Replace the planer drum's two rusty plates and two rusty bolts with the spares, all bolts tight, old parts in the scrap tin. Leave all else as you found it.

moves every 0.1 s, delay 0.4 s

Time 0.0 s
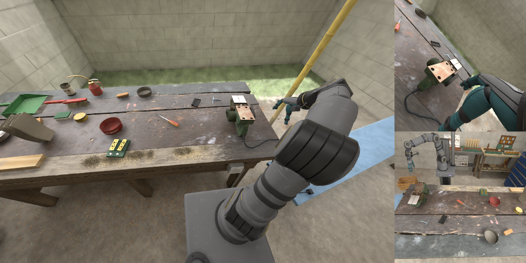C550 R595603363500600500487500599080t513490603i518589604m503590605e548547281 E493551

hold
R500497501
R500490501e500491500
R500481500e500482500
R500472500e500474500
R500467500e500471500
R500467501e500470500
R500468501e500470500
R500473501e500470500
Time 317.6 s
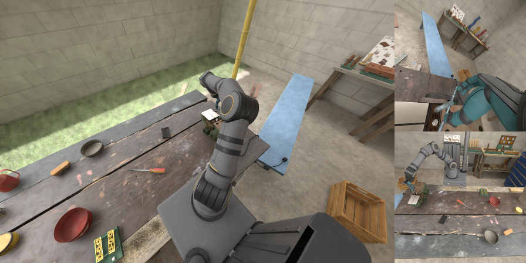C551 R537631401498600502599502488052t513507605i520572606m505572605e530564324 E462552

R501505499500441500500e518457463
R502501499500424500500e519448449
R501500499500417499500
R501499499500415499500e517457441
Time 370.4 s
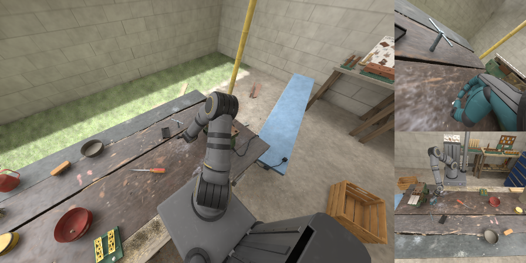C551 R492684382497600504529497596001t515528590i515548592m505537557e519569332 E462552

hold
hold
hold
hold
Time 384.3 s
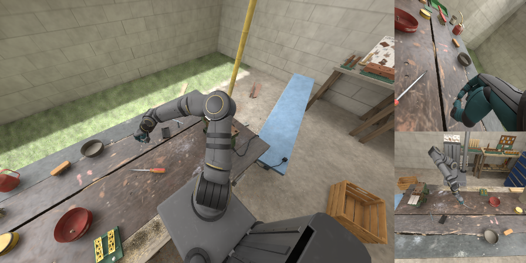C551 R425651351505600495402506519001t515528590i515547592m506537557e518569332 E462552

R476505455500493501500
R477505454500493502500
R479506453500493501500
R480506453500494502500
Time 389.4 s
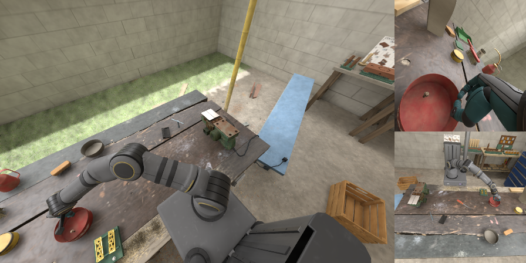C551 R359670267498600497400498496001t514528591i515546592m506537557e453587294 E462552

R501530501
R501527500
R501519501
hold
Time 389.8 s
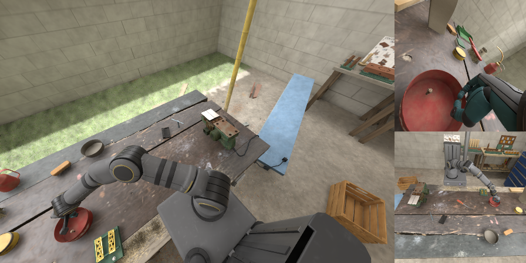C551 R359676268498600497400498496001t514528591i515546592m506537557e452590293 E462552

hold
hold
hold
hold
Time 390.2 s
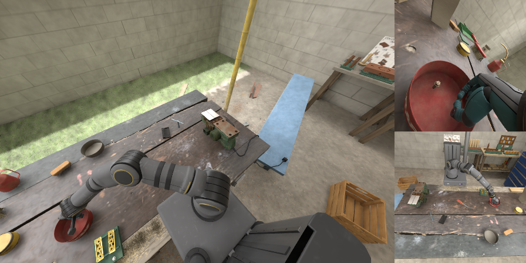C551 R359684268498600497400498496001t514528591i515546592m506537557e450595292 E462552

Rt500501499i500499499
Rt499500500i500499500
Rt500499500i500501500
Rt500498500i500502500
Rt501497500i500503500
Rt500496500i499504500
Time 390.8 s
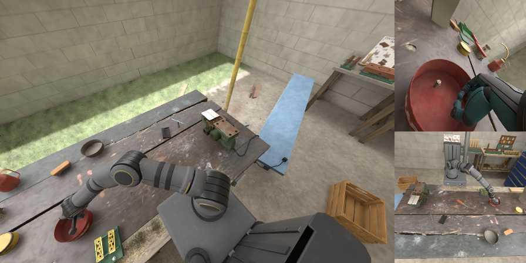C551 R359684268498600497400498496001t514528591i515547592m506537557e450596292 E462552

Ri499506500m500500503
Rt500499500i499505499m500500504
Rm500500505
hold
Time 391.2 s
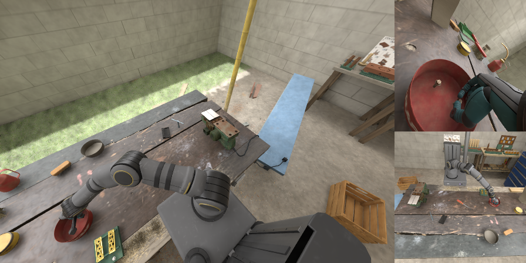C551 R359684268498600497400498496004t514526590i515549592m506537557e450596292 E462552

hold
hold
R500487500t499494501i499505500
R501475501499501500500t499489500i499511500
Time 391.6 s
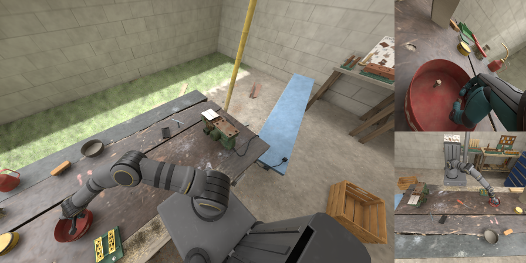C551 R359684268498600497400498496008t514525591i515554592m506537561e450596292 E462552

R503464503t498486500i498514500
R509460507499502500500
R522463517499505500500
R536468527499510500500
R551475540498514500500t500499500
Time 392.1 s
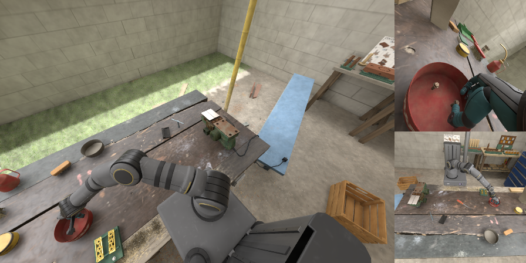C551 R359680267498600496400498496018t514518591i514561592m506537562e450594293 E462552

R560481546497517500500
R558486545497517499500e534449476
R551489539497515499500e529462478
R544492533498514499500e525473495
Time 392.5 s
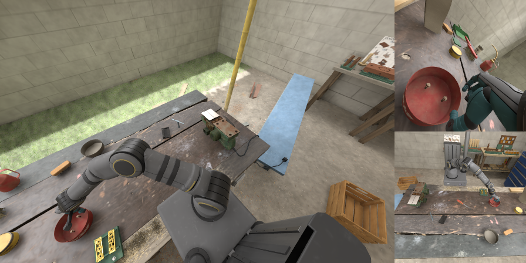C551 R365670272497600495400497502030t512510591i513569592m506537562e455583294 E462552

R541495531498513499500
R547495537498516500500
R553493546497519500500
R553491559497524501500
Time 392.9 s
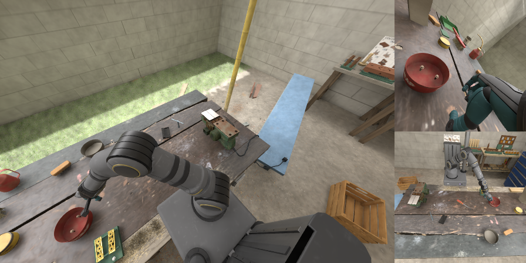C551 R381665285496600493402497518030t513510591i513569592m506537562e465566288 E462552

R548489569497528501500
R541489577497531502500
R537489581497533502500
R537490581497533502500e517492504
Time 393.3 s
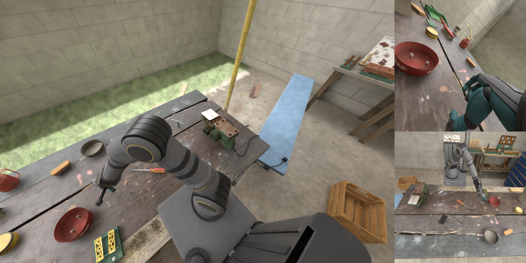C551 R395663296495600492406498535030t513510591i513569592m506537562e473559294 E462552

R539490580497532502500
R543490578498531502500
R547489576499531502500
R552489573499531502500
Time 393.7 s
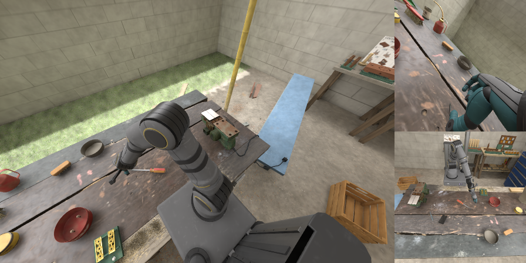C551 R407660319490599491422498563030t513510591i513569592m506537562e483555300 E462552

R555489570499530502500
R559489566499530502500
R563489563499530502500
R567489559499530502500
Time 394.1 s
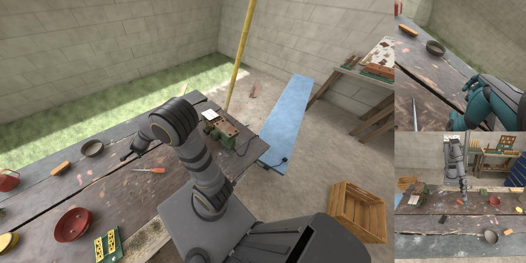C551 R419657343485599492447499584030t513510591i513569592m506537562e488553301 E462552

R570489555500530502500
R573489550500530502500
R576489546500530502500
R578489541500530502500
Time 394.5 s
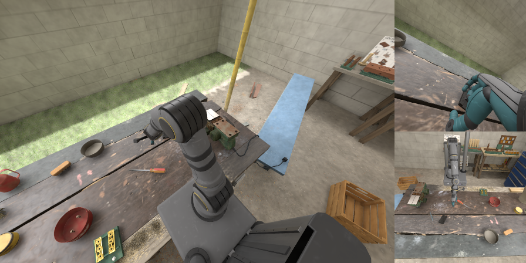C551 R436654363481598496476499597030t513510591i513569592m506537562e492551303 E462552

R580489537500530502500
R582489532501530502500
R584489528501530502500
R586489522501531502500
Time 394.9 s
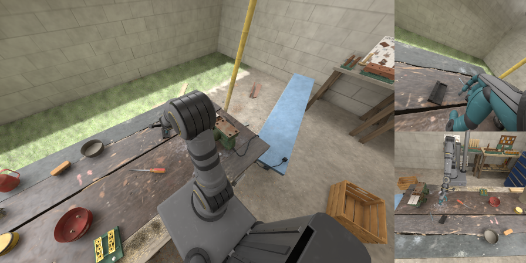C551 R458650379478598502507499600030t513510591i513569592m506537562e497550304 E462552

R586490517501531502500
R587489511502532502500
R587490508502533502500
R583497510502531503500
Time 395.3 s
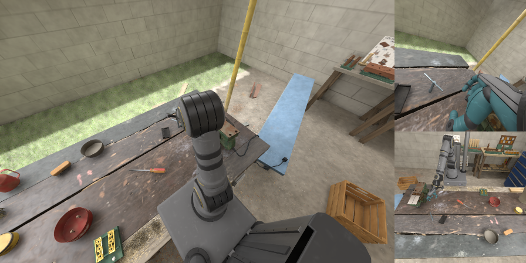C551 R482647389477597510537499593030t513510591i513569592m506537562e502549304 E462552

R576506515502529502500
R561513519502523502500
R546515519502517501500
R529512514501511500500
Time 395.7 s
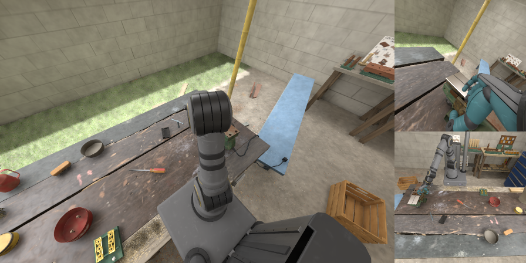C551 R508644393479596518566500576030t513510591i513569592m506537562e506549304 E462552

R515507509
hold
hold
hold
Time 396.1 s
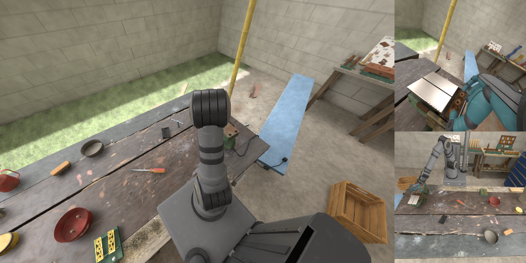C551 R527647398482595525582500558030t513510591i513569592m506537562e507551310 E462552

hold
hold
hold
hold
R499500500
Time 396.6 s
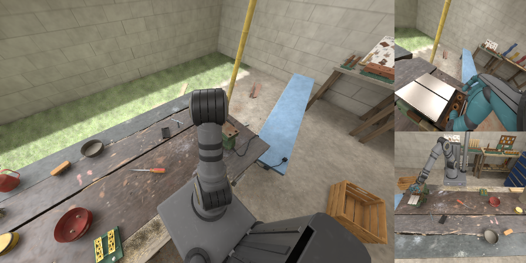C551 R529649400484595526584500555030t513510591i513569592m506537562e507553313 E462552

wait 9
R501507500
R502514500
R502518499
R502517499
R501514499
R501512499
